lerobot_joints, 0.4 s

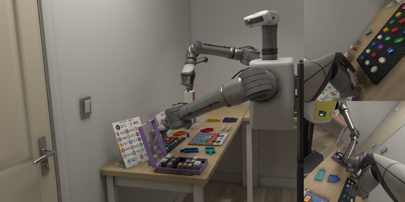R joints 58 93 -40 107 133 -78 -54, 523 -393 347, 1 1 -100, 8 100 1, 23, tips 14 23 134, 17 79 135, 7 47 80, -11 43 71. L joints 71 -1 -85 67 30 -78 79, 663 -182 36, 5 21 -98, -98 18 -1, 29, tips 13 -19 134, 17 -83 136, 6 -47 80, -11 -44 71. Torso joints 745. Base. Camera -41 1554 609, 38 -91 -16, -93 -37 -6
{"right_j1.pos": 58.1, "right_j2.pos": 93.0, "right_j3.pos": -40.3, "right_j4.pos": 106.8, "right_j5.pos": 133.1, "right_j6.pos": -78.4, "right_j7.pos": -54.3, "right_grip.pos": 23, "right_thumb_x.pos": 14.1, "right_thumb_y.pos": 23.2, "right_thumb_z.pos": 133.8, "right_index_x.pos": 16.5, "right_index_y.pos": 78.6, "right_index_z.pos": 135.0, "right_middle_x.pos": 6.7, "right_middle_y.pos": 47.1, "right_middle_z.pos": 80.1, "right_ring_x.pos": -10.6, "right_ring_y.pos": 43.2, "right_ring_z.pos": 71.1, "left_j1.pos": 70.7, "left_j2.pos": -0.6, "left_j3.pos": -85.1, "left_j4.pos": 66.6, "left_j5.pos": 30.2, "left_j6.pos": -77.6, "left_j7.pos": 78.8, "left_grip.pos": 28, "left_thumb_x.pos": 13.4, "left_thumb_y.pos": -19.3, "left_thumb_z.pos": 134.0, "left_index_x.pos": 16.5, "left_index_y.pos": -82.5, "left_index_z.pos": 135.5, "left_middle_x.pos": 6.3, "left_middle_y.pos": -47.1, "left_middle_z.pos": 80.1, "left_ring_x.pos": -10.8, "left_ring_y.pos": -43.8, "left_ring_z.pos": 71.0, "t1.pos": 744.5, "forward.pos": 0.0, "left.pos": 0.0, "turn_left.pos": 0.0}

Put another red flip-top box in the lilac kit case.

{"right_j1.pos": 58.1, "right_j2.pos": 93.0, "right_j3.pos": -40.3, "right_j4.pos": 106.8, "right_j5.pos": 133.1, "right_j6.pos": -78.4, "right_j7.pos": -54.3, "right_grip.pos": 23, "right_thumb_x.pos": 14.5, "right_thumb_y.pos": 23.6, "right_thumb_z.pos": 133.8, "right_index_x.pos": 16.4, "right_index_y.pos": 78.4, "right_index_z.pos": 135.0, "right_middle_x.pos": 6.7, "right_middle_y.pos": 47.2, "right_middle_z.pos": 80.3, "right_ring_x.pos": -10.7, "right_ring_y.pos": 43.2, "right_ring_z.pos": 71.2, "left_j1.pos": 70.4, "left_j2.pos": -0.6, "left_j3.pos": -85.3, "left_j4.pos": 66.5, "left_j5.pos": 30.0, "left_j6.pos": -77.3, "left_j7.pos": 78.8, "left_grip.pos": 27, "left_thumb_x.pos": 13.4, "left_thumb_y.pos": -21.3, "left_thumb_z.pos": 134.0, "left_index_x.pos": 15.5, "left_index_y.pos": -80.5, "left_index_z.pos": 135.6, "left_middle_x.pos": 6.3, "left_middle_y.pos": -47.2, "left_middle_z.pos": 80.2, "left_ring_x.pos": -10.1, "left_ring_y.pos": -43.1, "left_ring_z.pos": 71.2, "t1.pos": 744.5, "forward.pos": -0.1, "left.pos": 0.2, "turn_left.pos": 0.0}
